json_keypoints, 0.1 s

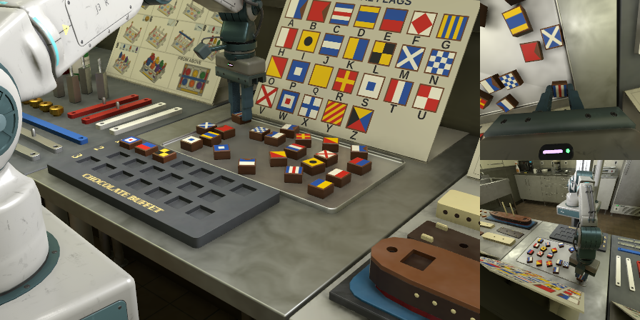R 701 307 27, 1 0 -100, 7 100 0, 29. Camera -62 -542 423, 61 68 -41, 74 -67 -2
{"arm": {"points": [700.1, 307.9, 147.4, 699.2, 283.0, 27.5, 702.6, 331.7, 27.3]}}

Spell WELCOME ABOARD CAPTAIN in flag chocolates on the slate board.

{"arm": {"points": [699.1, 307.2, 170.2, 699.1, 296.6, 50.3, 700.7, 316.5, 50.2]}}
